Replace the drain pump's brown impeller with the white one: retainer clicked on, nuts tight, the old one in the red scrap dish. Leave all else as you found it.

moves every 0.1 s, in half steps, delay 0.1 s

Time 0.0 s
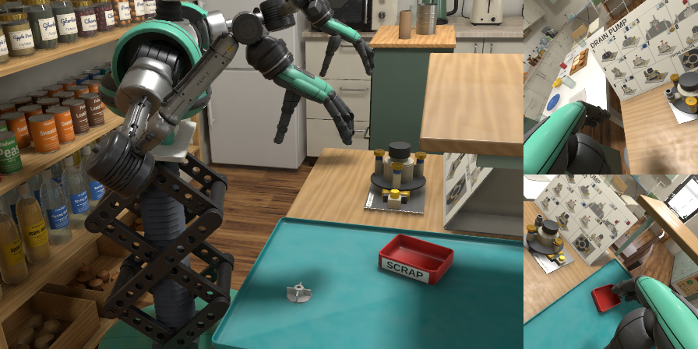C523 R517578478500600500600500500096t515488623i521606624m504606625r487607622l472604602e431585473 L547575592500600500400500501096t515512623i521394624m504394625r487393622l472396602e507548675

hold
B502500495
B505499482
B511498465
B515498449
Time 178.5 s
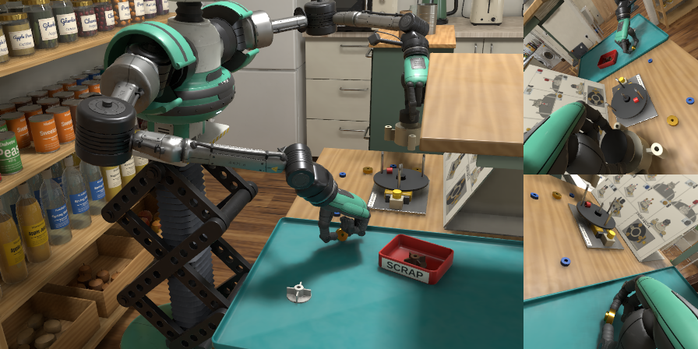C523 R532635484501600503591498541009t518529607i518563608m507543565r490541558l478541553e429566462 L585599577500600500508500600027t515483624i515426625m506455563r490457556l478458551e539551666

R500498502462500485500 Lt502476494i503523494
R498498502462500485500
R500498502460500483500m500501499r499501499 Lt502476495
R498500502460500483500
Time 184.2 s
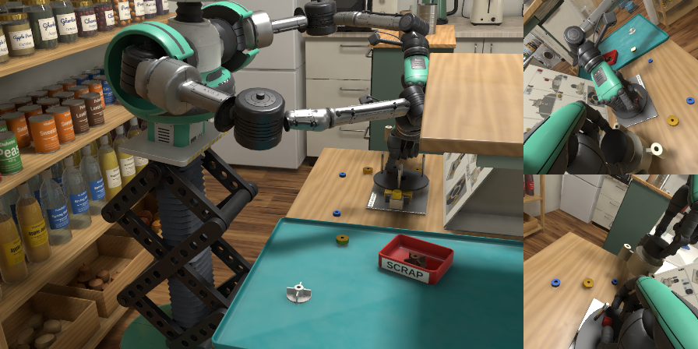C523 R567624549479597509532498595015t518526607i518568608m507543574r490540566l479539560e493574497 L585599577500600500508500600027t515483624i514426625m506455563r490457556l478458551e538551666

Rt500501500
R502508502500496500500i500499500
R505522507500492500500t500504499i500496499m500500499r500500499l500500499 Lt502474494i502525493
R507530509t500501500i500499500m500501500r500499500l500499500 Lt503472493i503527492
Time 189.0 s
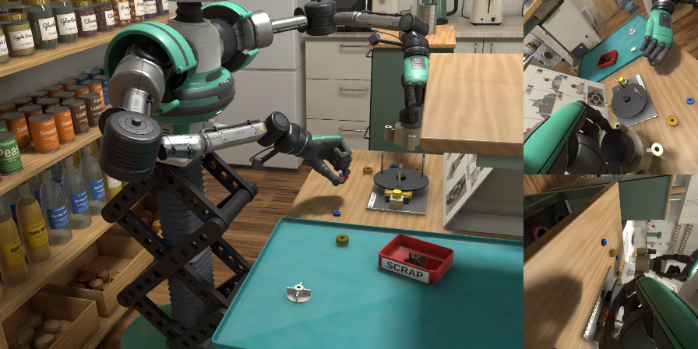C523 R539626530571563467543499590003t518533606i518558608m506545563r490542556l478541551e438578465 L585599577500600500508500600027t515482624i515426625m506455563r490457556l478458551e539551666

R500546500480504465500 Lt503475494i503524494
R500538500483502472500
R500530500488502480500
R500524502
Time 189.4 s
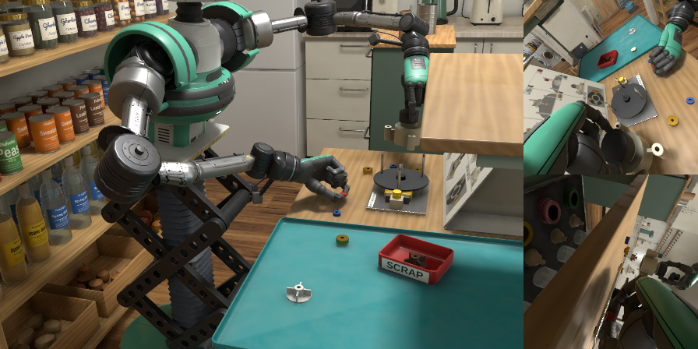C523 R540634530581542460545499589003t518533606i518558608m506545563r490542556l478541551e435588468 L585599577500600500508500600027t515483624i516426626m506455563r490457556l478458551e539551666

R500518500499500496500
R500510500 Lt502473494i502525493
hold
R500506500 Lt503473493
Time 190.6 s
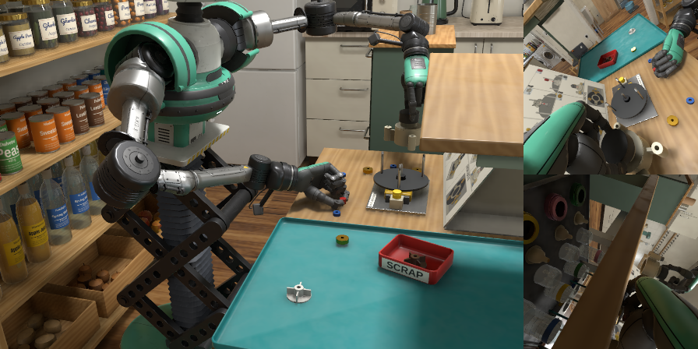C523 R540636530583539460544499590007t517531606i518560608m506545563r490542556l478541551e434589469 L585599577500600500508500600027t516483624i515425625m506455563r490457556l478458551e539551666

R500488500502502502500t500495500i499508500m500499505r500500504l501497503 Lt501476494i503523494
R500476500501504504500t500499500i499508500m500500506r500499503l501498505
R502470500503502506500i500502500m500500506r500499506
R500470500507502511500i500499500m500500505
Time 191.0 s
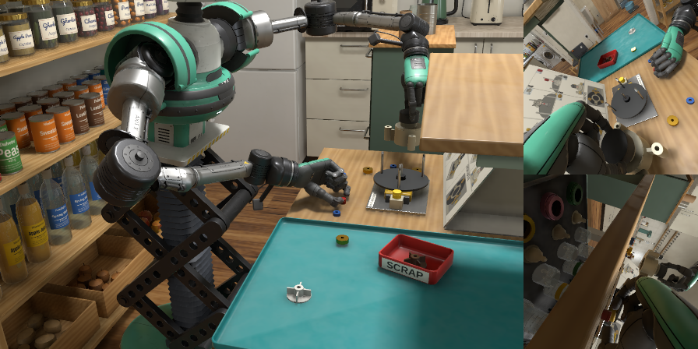C523 R540632530581542459545499589015t517527606i517569608m506544570r490541561l479539555e435587468 L585599577500600500508500600027t515482624i515425625m506455563r490457556l478458551e539551666

R500470498510504517500m500499504r500500504l500501503
R502470500515506524500m500499503r500500502e522466489
R502470500517506528500r500500502l500500502
R500474500515506526500
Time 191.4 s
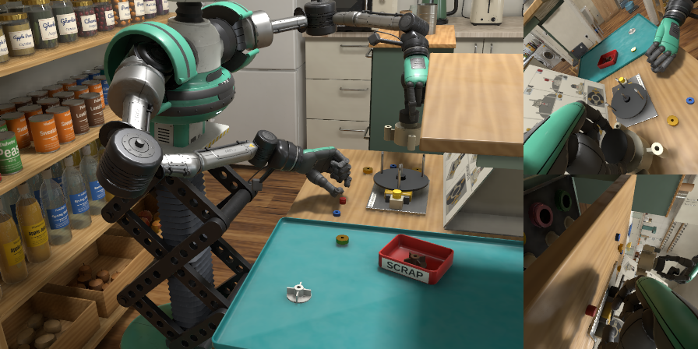C523 R540627530572558461548499588013t517528606i517567608m506543574r490540565l478540558e438580466 L585599577500600500508500600027t515482624i515425625m506455563r490457556l478458551e538551666

R498484502510504515500l500500501
hold
R500498500
hold
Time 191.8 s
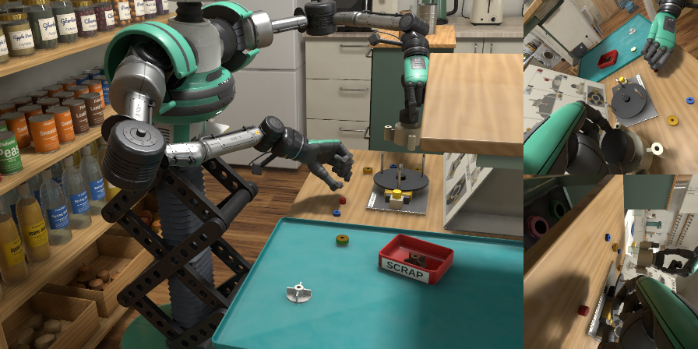C523 R539625530567564462550499587012t517528606i517567608m506543574r490540566l478540559e440578465 L585599577500600500508500600027t515482624i515425625m506455563r490457556l478458551e539551666

hold
Rt501498502i500502503
Rt501491511i498511513
Rt502476517i497525516
Rt500468513i498532510
Rt499472505i500521503
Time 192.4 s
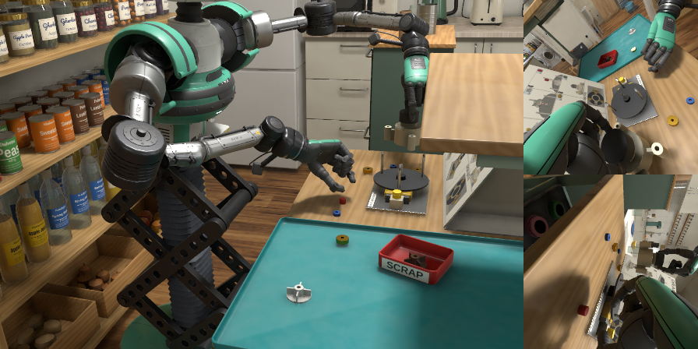C523 R539625530567564463550498587040t519511622i514588624m506543574r490540566l478540559e440578465 L585599577500600500508500600027t515482624i515425625m506455563r490457556l478458551e539551666

Rt497485500i501512499
Rt497493499
hold
R498500500500500502500t499503501i500499500
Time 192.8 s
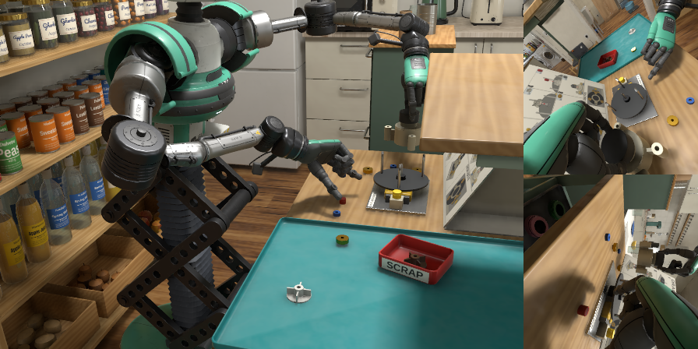C523 R539625530567564463550498587072t515488623i515606624m506543574r490540566l478540559e440578465 L585599577500600500508500600027t515482624i515425625m506455563r490457556l478458551e539551666

R494498485503502504500t500511501i500494502
R488498464507506507500t500511501i500489501
R478496437513510512500t500512500i500485501
R469496411518514518500t500511500i500488500
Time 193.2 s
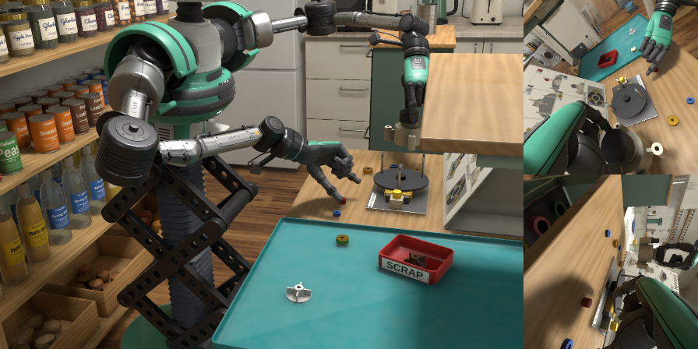C523 R537625523562569463553497585052t515501625i515593625m506543574r490540566l478540559e434574464 L585599577500600500508500600027t515482624i515425625m506455563r490457556l478458551e539551666

R463496395521516523500t500512500i500489500
R462496388523516523500t500513500i500488500
R462496388523516523500t500512500i500488500
R462496388523518523500t500510500i500488500
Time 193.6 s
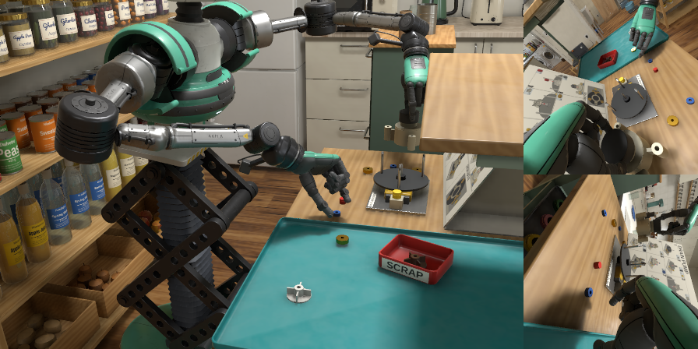C523 R529625501546583469563494577029t515516625i515578625m506543574r490540566l478540559e419562463 L585599577500600500508500600027t515482624i515425625m506455563r490457556l478458551e539551666

R462496388523518523500t500508500i500495500
R462496388523516523500t500502500i500495500
R461496390523516523500t500503500
R461496390525516523500t500503499i500494499m500500499r500500499
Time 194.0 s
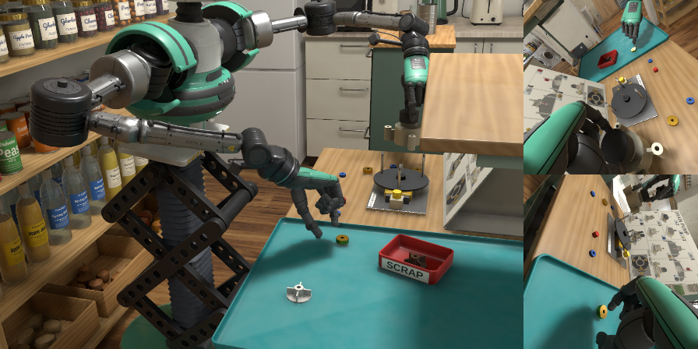C523 R521625477528594478573494568019t515523625i515571626m506543574r490540566l478540559e411557465 L585599577500600500508500600027t515482624i515425625m506455563r490457556l478458551e539551666

R463496391525518523500t500501500i500499500m500501500r500499500
R463496391523518523500
R463498395521516523500m500500501
R466498401522514521500r500501500
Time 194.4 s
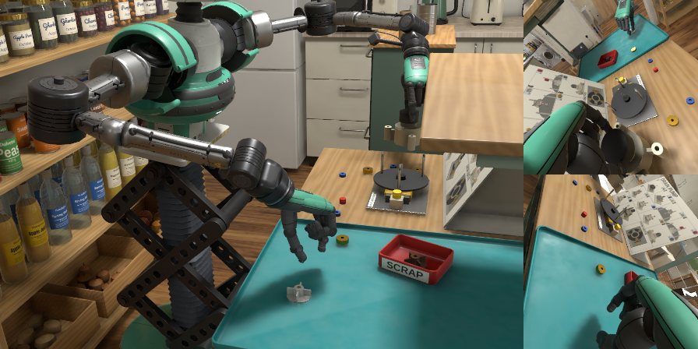C523 R513625455510599492582497557018t515524625i515570626m506544574r490540566l478540559e412558465 L585599577500600500508500600027t515482624i515425625m506455563r490457556l478458551e539551666

R474498422516512518500t500501500
R482500447511508511500
R489498472505506507500
hold
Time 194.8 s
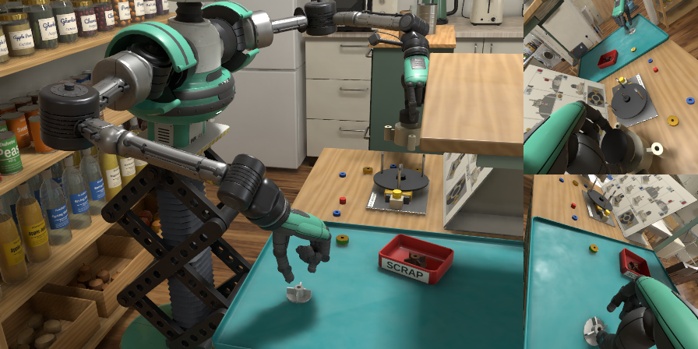C523 R509625443500600501585499552017t515524625i515570626m506543574r490541566l478540559e417560464 L585599576500600500508500600027t515482624i515425625m506455563r490457556l478458551e539551666

hold
R500500500
hold
Rt500502500i499498500
R500510500500498500500t500504499i500496499m500500499
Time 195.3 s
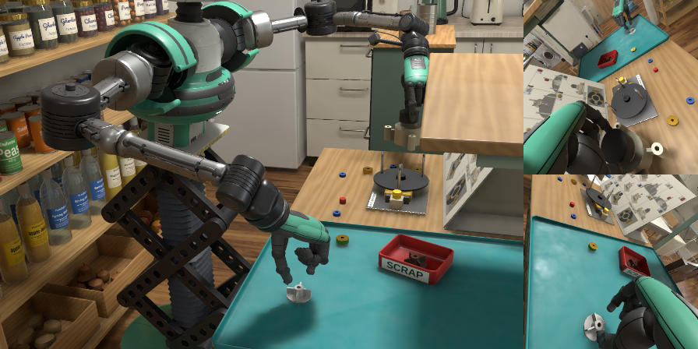C523 R509625442500600500586500551016t515525625i515569626m506543574r490541566l478540559e417560464 L585599577500600500508500600027t515482624i515425625m506455563r490457556l478458551e539551666

R500524498498496500500t500501500i500498500m499500500
R500532498m500501500
R502532498m500500501
R500522500
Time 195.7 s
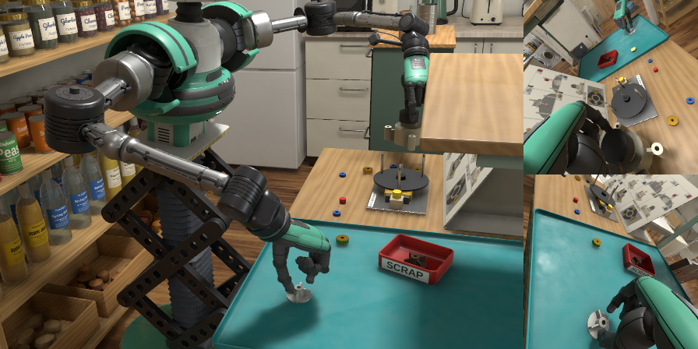C523 R509631442500600500585500553015t515526625i515568626m506544574r490541566l478540559e418561463 L585599577500600500508500600027t515482624i515425625m506455563r490457556l478458551e539551666

hold
hold
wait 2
Rt500502500i500498500
Rt500508500i500494500
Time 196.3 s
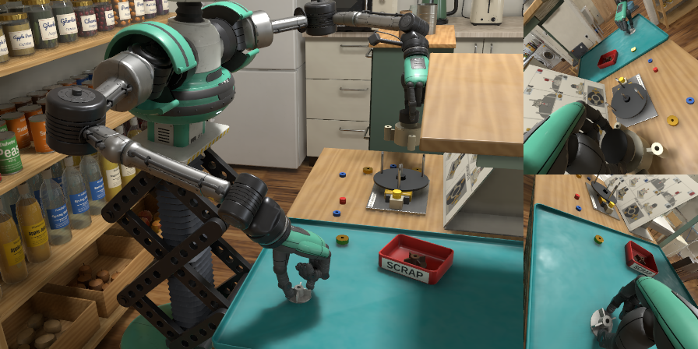C523 R509632442500600500585500553014t515526625i515567626m506543575r490541566l478540559e419561463 L585599577500600500508500600027t515482624i515425625m506455563r490457556l478458551e539551666

Rt500506500i500494500
Rt500505500i500494500
Rt500505500i500494500
Rt500503499i500496499m500500499
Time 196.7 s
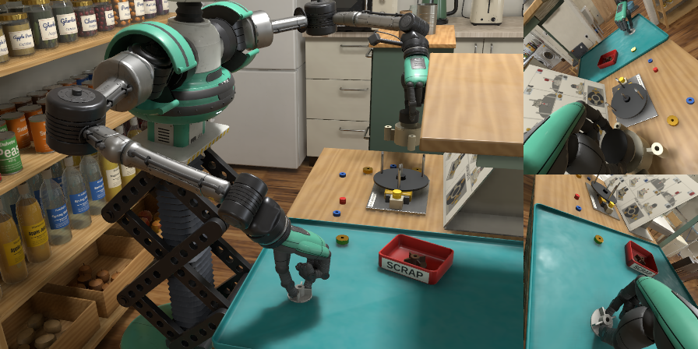C523 R509632442500600500585500553004t515533625i515561626m506543575r490541566l478540559e419561463 L585599577500600500508500600027t515482624i515425625m506455563r490457556l478458551e539551666

Rt501507497i501492497m500500497r500500498l501500499
Rt501510496i502490496r500500497l501500497
Rm500500497r500500497
R503482504500502500500t501511497m500500497r500500497l501500498
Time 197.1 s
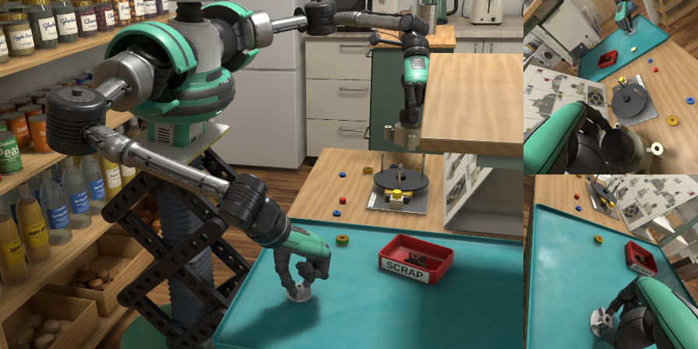C523 R509632442500600500585500553003t515534624i516559625m506544572r490540563l479540557e419561463 L585599577500600500508500600027t515482624i515425625m506455563r490457556l478458551e539551666

R507460511502506500500i501490497m500500497r500500497l500500498
R522456533502512500500m500500497r500500497l500500498
R539468559500520500500m500500497r500500497l500500498
R554476581500524500500m500500497r500501497l500501498
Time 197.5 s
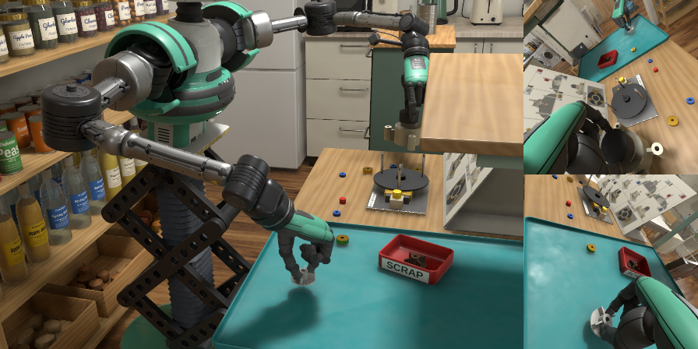C523 R513625449500600500589500546002t515534624i516559625m506544568r490540560l479540554e417560464 L585599577500600500508500600027t515482624i515425625m506455563r490457556l478458551e539551666

R561476590500526500500i502489496m500500497l500501498
R564476597500526500500m500500497r500501498l500501498
R564476599500526500500
R564476597500526498500t502511497m500501498r499501499l500501499e541506493
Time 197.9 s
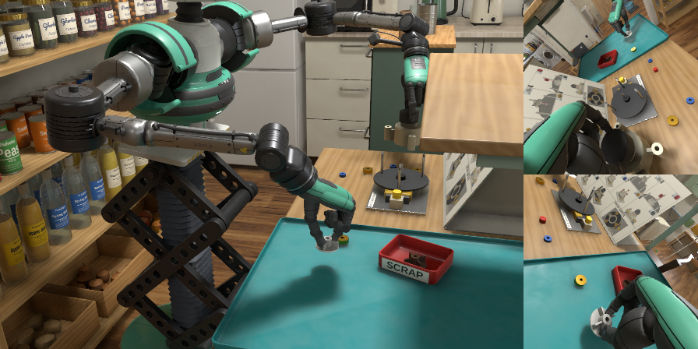C523 R526620468499600500596501529003t515534624i516559625m507544564r490541557l478541552e420561463 L585599577500600500508500600027t515482624i515425625m506455563r490457556l478458551e539551666

R564476597500526498500e555504493
R564476597500526498500e563512496
R562480597500526500500r500501499e573516497
R564476597500526500500
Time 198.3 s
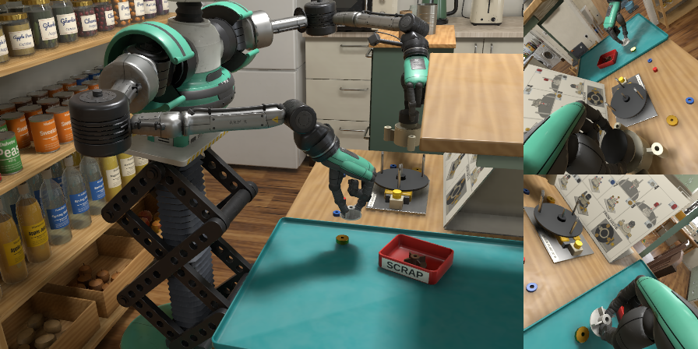C523 R539616489500600500599500511003t515534624i516559625m507545563r490542556l478542551e433563462 L585599577500600500508500600027t515482624i515425625m506455563r490457556l478458551e538551666

R564476597500526500500
R566474599500526498500
R564476599500526498500
R559478592500528500500
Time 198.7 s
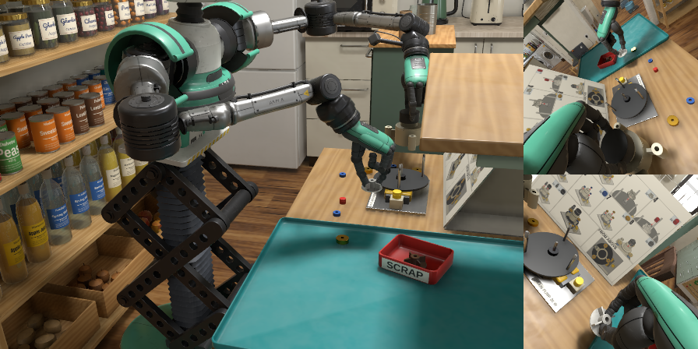C523 R552611509500600500600500493003t515534624i516559625m507545563r490543556l478542551e454566465 L585599577500600500508500600027t515482624i515425625m506455563r490457556l478458551e539551666

R554480585500530500500
R556486586500526500500e598498551
R561488592500520498500e599496561
R562494597500518498500e598496573
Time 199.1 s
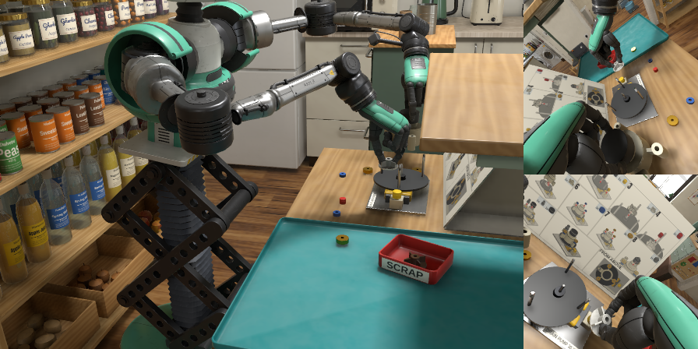C523 R564607527500600500597500475003t515534624i516559625m507545563r490543556l478542551e476566476 L585599577500600500508500600027t515482624i515425625m506455563r490457556l478458551e538551666

R559500594500522500500
R542514568500518500500
R520538535498512500500
R505538509
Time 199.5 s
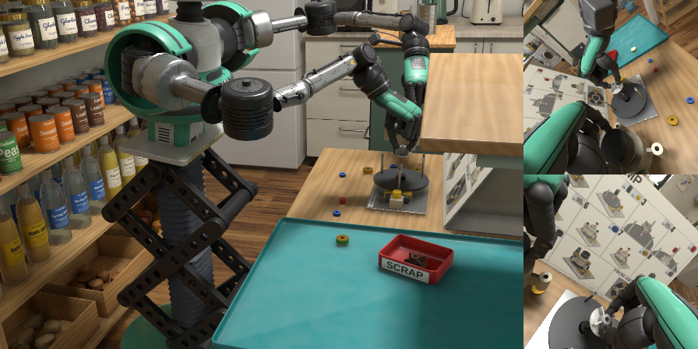C523 R573611542499600500593501463003t515534624i516559625m507545563r490543556l478542551e489568489 L585599577500600500508500600027t515482624i515425625m506455563r490457556l478458551e539551666

R500518500500502498500
hold
hold
R496504498
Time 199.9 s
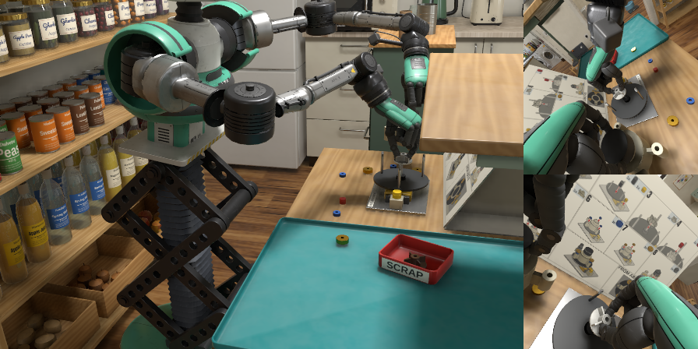C523 R573613542500600500593500462003t515534624i516559625m507545563r490543556l478542551e489569490 L585599577500600500508500600027t515482624i515425625m506455563r490457556l478458551e538551666

R497510496
R497512496
R498508498
R500506500
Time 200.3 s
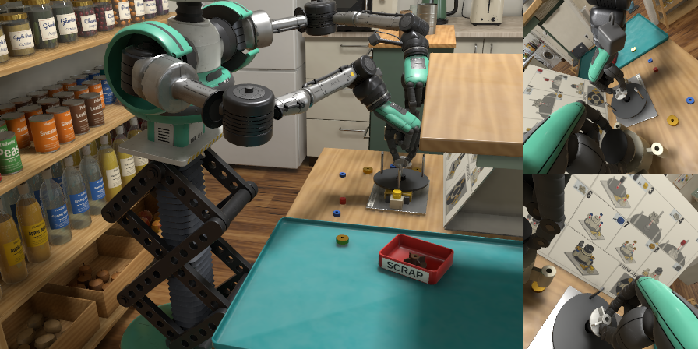C523 R573615541500600500593500463003t515534624i516559625m507545563r490543556l478542551e488570489 L585599577500600500508500600027t515482624i515425625m506455563r490457556l478458551e538551666

R500506500
hold
hold
hold
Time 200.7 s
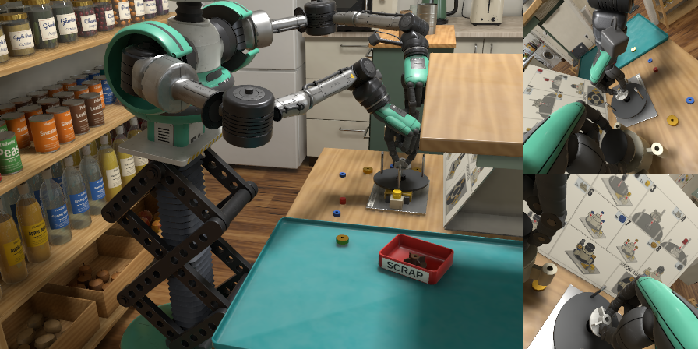C523 R573616541500600500593500463003t515534624i516559625m507545563r490543556l478542551e488570489 L585599577500600500508500600027t515482624i515425625m506455563r490457556l478458551e538551666

R500512500
R500524500
R500530498
R500528498i501491497
